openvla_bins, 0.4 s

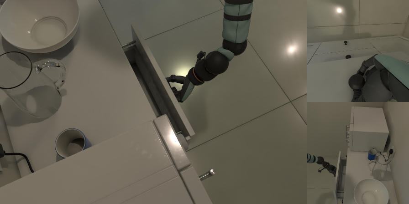R 32 -52 1010, -95 1 30, 21 73 65, 4, tips 16 32 106, 22 58 108, 5 44 69, -11 40 61, -27 38 56. Base. Camera 1007, 0 -36 -93

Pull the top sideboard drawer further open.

138 123 130 128 128 128 0 128 127 129 129 127 130 128 128 124 128 129 126 128 129 126 128 128 128
